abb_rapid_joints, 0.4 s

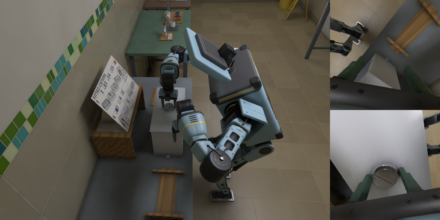R joints 121 21 -86 108 93 -93 5, 436 -38 256, 0 0 -100, -99 12 0, 64. L joints 145 67 -95 138 -70 94 9, 338 263 323, 0 0 -100, 89 45 0, 91. Torso joints 370. Base. Camera 338 1028 1264, 8 -71 -70, -100 -8 -4
T_ROB_R: MoveAbsJ [121.3,20.9,-86.4,108.2,92.5,-93.4,4.5], vmax, fine, tool0;
T_ROB_R: g_MoveTo 64.3;
T_ROB_L: MoveAbsJ [144.8,66.6,-95.4,138.3,-70.2,94.2,8.9], vmax, fine, tool0;
T_ROB_L: g_MoveTo 91.2;
Set_torso [370.3];
Set_base [0.0,0.0,0.0];

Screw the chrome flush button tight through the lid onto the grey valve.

T_ROB_R: MoveAbsJ [121.1,20.6,-86.6,107.9,92.6,-93.6,-46.3], vmax, fine, tool0;
T_ROB_L: MoveAbsJ [144.6,66.7,-95.6,138.4,-70.5,94.0,8.9], vmax, fine, tool0;
Set_torso [371.9];
